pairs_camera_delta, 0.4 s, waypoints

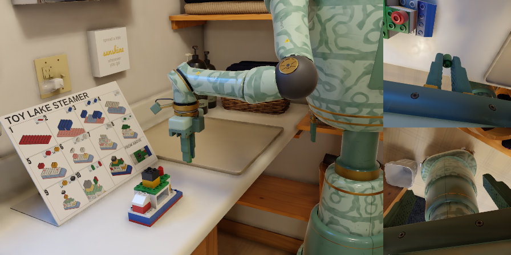R 498 34 1350, 5 94 34, 99 -8 10, 110. L -8 76 1017, 5 94 34, 47 -32 82, 14. Base. Camera 522, -5 -94 -34

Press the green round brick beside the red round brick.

R: position x=+0 y=+0 z=+1 | L: position x=-56 y=+2 z=-51 rotation rx=+0.0 ry=+0.2 rz=+0.2 grip=-14 | base forward=+0 left=+0 turn_left=+0.0
